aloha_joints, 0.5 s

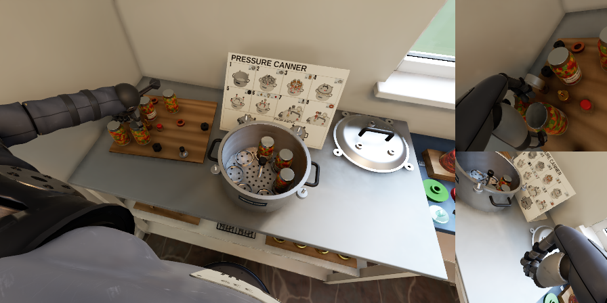R joints 8 63 3 112 87 -77 -29, 449 -350 284, -1 1 -100, 64 76 0, 0, tips 14 42 123, 23 49 125, 6 50 125, -10 42 60, -21 40 54. L joints 18 73 -42 95 32 -74 102, 446 561 118, 0 -1 -100, -31 -95 1, 59, tips 15 -10 125, 24 -83 126, 7 -84 125, -10 -40 66, -21 -39 59. Torso joints 886. Base. Head 25 57. Camera 114 30 724, 50 23 -84, 43 -91 0
[0.320, 1.272, -0.730, 1.662, 0.561, -1.287, 1.776, 0.61, 0.015, -0.010, 0.125, 0.024, -0.083, 0.126, 0.007, -0.084, 0.125, -0.010, -0.040, 0.066, -0.021, -0.039, 0.059, 0.140, 1.106, 0.045, 1.949, 1.521, -1.349, -0.511, 0.00, 0.014, 0.042, 0.123, 0.023, 0.049, 0.125, 0.006, 0.050, 0.125, -0.010, 0.042, 0.060, -0.021, 0.040, 0.054, 0.886, 0.000, 0.000, 0.000, 0.439, 0.990]

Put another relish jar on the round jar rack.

[0.339, 1.259, -0.772, 1.638, 0.548, -1.265, 1.792, 0.59, 0.015, -0.012, 0.125, 0.024, -0.081, 0.126, 0.007, -0.081, 0.125, -0.010, -0.041, 0.066, -0.022, -0.039, 0.058, 0.137, 1.105, 0.045, 1.948, 1.520, -1.347, -0.513, 0.00, 0.014, 0.044, 0.122, 0.023, 0.048, 0.125, 0.006, 0.048, 0.124, -0.010, 0.042, 0.060, -0.021, 0.040, 0.054, 0.887, 0.000, 0.000, 0.000, 0.439, 0.990]
